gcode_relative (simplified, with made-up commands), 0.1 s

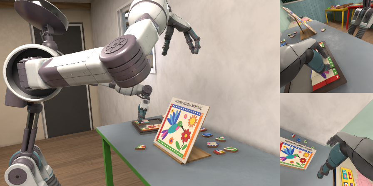R 648 -243 546, 0 0 -100, 100 0 0, 119, tips 21 -14 152, 30 130 154, 6 130 155. L 601 453 49, -34 -1 -94, 6 100 -3, 14, tips 21 -38 153, 22 -90 155, 9 -56 78. Base. Camera 221 -1223 538, 23 96 -16, 97 -24 -6

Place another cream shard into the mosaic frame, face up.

T2 G91 G1 X0.0 Y0.0 Z-1.1 A0.0 B0.0 C0.0 S0.0
T2 M100 (thumb) 0.2 3.0 0.5
T2 M100 (index) -0.4 -1.5 0.1
T2 M100 (middle) 0.0 0.5 2.6
